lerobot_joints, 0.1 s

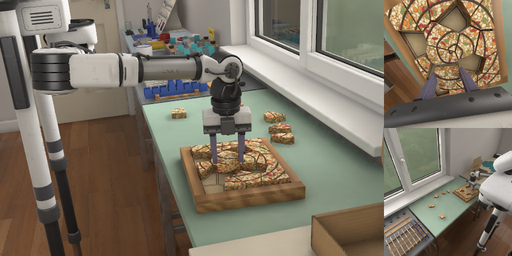R joints 99 100 -95 111 98 -82 113, 578 -319 77, 0 1 -100, 98 -21 -1, 52. Torso joints 565. Base. Camera 321 -1262 542, 17 92 -37, 98 -21 -7
{"j1.pos": 98.7, "j2.pos": 99.7, "j3.pos": -94.6, "j4.pos": 110.8, "j5.pos": 98.0, "j6.pos": -82.5, "j7.pos": 113.2, "grip.pos": 47, "t1.pos": 565.4, "forward.pos": 0.0, "left.pos": 0.0, "turn_left.pos": 0.0}

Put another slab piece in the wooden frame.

{"j1.pos": 98.7, "j2.pos": 99.5, "j3.pos": -94.8, "j4.pos": 110.9, "j5.pos": 97.7, "j6.pos": -82.3, "j7.pos": 113.2, "grip.pos": 45, "t1.pos": 565.4, "forward.pos": 0.0, "left.pos": 0.0, "turn_left.pos": 0.0}
